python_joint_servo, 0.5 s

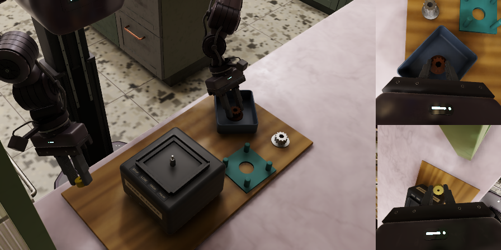R joints 122 69 -125 122 -64 -14 -159, 499 -295 197, 45 -2 -89, -79 -47 -39, 25. L joints 88 59 -123 117 -33 -38 -52, 483 222 36, 52 -3 -85, -6 -100 0, 34. Torso joints 866. Base. Camera 1005 -466 904, -49 46 -74, 68 73 1
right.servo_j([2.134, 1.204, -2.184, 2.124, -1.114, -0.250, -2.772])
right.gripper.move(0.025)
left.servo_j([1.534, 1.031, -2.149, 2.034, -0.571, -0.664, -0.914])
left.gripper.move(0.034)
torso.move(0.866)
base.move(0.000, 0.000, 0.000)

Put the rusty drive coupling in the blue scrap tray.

right.servo_j([2.133, 1.203, -2.184, 2.124, -1.114, -0.251, -2.772])
right.gripper.move(0.000)
left.servo_j([1.543, 1.036, -2.144, 2.042, -0.587, -0.661, -0.905])
left.gripper.move(0.047)
